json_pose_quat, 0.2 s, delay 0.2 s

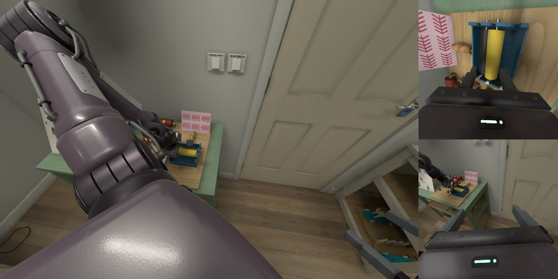R 406 -95 344, 31 85 -42, 94 -35 -2, 110. L 279 528 90, 36 31 -88, -66 -58 -48, 52. Base. Camera 102 62 689, 42 52 -75, 78 -63 0
{"right": {"position": [0.406, -0.095, 0.344], "rotation": [0.313, -0.696, -0.475, -0.439], "gripper": 0.110}, "left": {"position": [0.279, 0.528, 0.090], "rotation": [0.224, -0.882, 0.403, -0.103], "gripper": 0.052}, "base": [0.000, 0.000, 0.000]}

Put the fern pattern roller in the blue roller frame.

{"right": {"position": [0.406, -0.094, 0.344], "rotation": [0.313, -0.695, -0.475, -0.439]}, "left": {"position": [0.251, 0.610, 0.112], "rotation": [0.161, -0.897, 0.405, -0.073], "gripper": 0.060}}
